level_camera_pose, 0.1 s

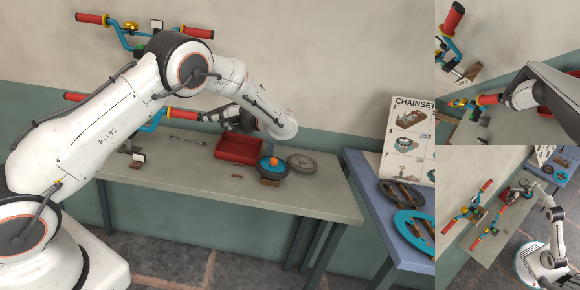R 2 407 861, -93 35 12, 16 9 98, 0, tips 21 58 177, 23 75 178, 9 62 101, -14 58 90, -30 56 81. Base. Camera 1377, 5 52 85, 99 -10 0
R501602465407535512516509598000t500500500i500500500m500500500r500500500l500500500 B500500500

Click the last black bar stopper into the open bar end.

R500602465t500505499i501496498m500500497r500501497l500500498
